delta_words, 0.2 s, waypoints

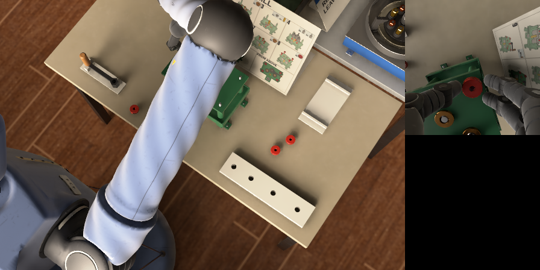R -116 1527 748, -1 100 0, 85 1 53, 33, tips 0 -28 176, 15 27 178, -15 27 177. Base. Camera 2509, -5 96 28, 100 5 0

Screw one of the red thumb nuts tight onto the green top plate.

R right 0 tipaway 0 close 6t500504500i500496500m500496500 B500500500
